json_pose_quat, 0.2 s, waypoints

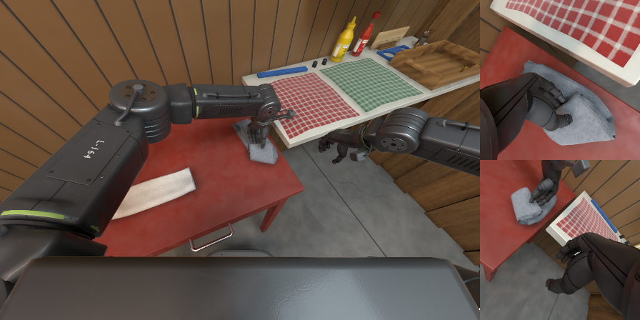R 424 -275 904, -8 -4 -100, 90 42 -9, 39, tips 12 14 104, 18 65 105, 3 66 106, -10 66 102, -24 68 92. L 521 -80 839, -42 -6 -91, -90 -13 42, 23, tips 13 -21 105, 17 -57 105, 3 -57 106, -10 -57 103, -23 -58 92. Base. Head 0 57. Camera 124 -2 1345, 54 0 -84, 0 -100 0
{"right": {"position": [0.424, -0.275, 0.904], "rotation": [0.022, -0.536, -0.843, 0.039], "gripper": 0.039, "thumb": [0.012, 0.014, 0.104], "index": [0.018, 0.065, 0.105], "middle": [0.003, 0.066, 0.106], "ring": [-0.010, 0.066, 0.102], "little": [-0.024, 0.068, 0.092]}, "left": {"position": [0.521, -0.080, 0.839], "rotation": [0.164, 0.738, -0.639, -0.140], "gripper": 0.023, "thumb": [0.013, -0.021, 0.105], "index": [0.017, -0.057, 0.105], "middle": [0.003, -0.057, 0.106], "ring": [-0.010, -0.057, 0.103], "little": [-0.023, -0.058, 0.092]}, "base": [0.000, 0.000, 0.000], "head": [0.002, 0.999]}

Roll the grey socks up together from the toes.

{"right": {"thumb": [0.012, 0.013, 0.104], "middle": [0.004, 0.066, 0.106]}, "left": {"position": [0.522, -0.080, 0.853], "rotation": [0.126, 0.746, -0.645, -0.111], "gripper": 0.027, "thumb": [0.013, -0.020, 0.105], "index": [0.017, -0.058, 0.105], "middle": [0.003, -0.058, 0.106], "ring": [-0.010, -0.059, 0.103], "little": [-0.023, -0.060, 0.092]}, "head": [0.003, 1.000]}
